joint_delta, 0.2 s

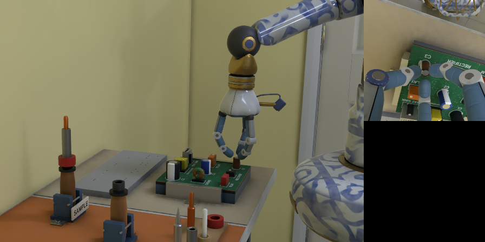R joints -73 -65 -101 128 -74 66 -47, 306 -255 68, 1 3 -100, 49 87 3, 14, tips 0 -14 144, 14 8 145, -14 8 144. Torso joints 542. Base. Camera 419 1029 455, 1 -97 -24, -100 -2 2

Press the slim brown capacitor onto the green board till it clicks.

R505506512498514506494503t500497502i501501501m498501502 B500500500
